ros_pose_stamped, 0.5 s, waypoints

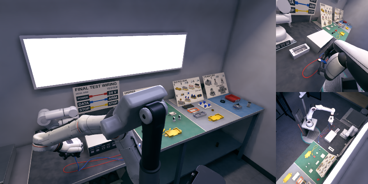R 568 113 131, 21 -1 -98, -7 -100 0, 0, tips 25 52 153, 26 80 156, 9 64 89, -15 61 79, -31 60 72. Base. Camera -211 386 921, 59 -68 -42, -75 -66 2
pose: {position: {x: 0.5676, y: 0.1129, z: 0.1313}, orientation: {x: 0.994, y: -0.034, z: 0.105, w: 0.002}}
gripper: {position: 0.0000}
thumb: {thumb_x: 0.0247, thumb_y: 0.0523, thumb_z: 0.1533}
index: {index_x: 0.0259, index_y: 0.0804, index_z: 0.1559}
middle: {middle_x: 0.0094, middle_y: 0.0641, middle_z: 0.0889}
ring: {ring_x: -0.0145, ring_y: 0.0613, ring_z: 0.0787}
little: {little_x: -0.0314, little_y: 0.0597, little_z: 0.0715}
base: {forward: 0.0000, left: 0.0000, turn_left: 0.000}

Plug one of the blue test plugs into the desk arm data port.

pose: {position: {x: 0.5676, y: 0.1129, z: 0.1313}, orientation: {x: 0.994, y: -0.034, z: 0.105, w: 0.001}}
thumb: {thumb_x: 0.0255, thumb_y: 0.0580, thumb_z: 0.1510}
index: {index_x: 0.0269, index_y: 0.0741, index_z: 0.1526}
middle: {middle_x: 0.0094, middle_y: 0.0641, middle_z: 0.0886}
ring: {ring_x: -0.0151, ring_y: 0.0619, ring_z: 0.0789}
little: {little_x: -0.0314, little_y: 0.0596, little_z: 0.0711}
base: {forward: 0.0349, left: 0.0875, turn_left: 0.000}
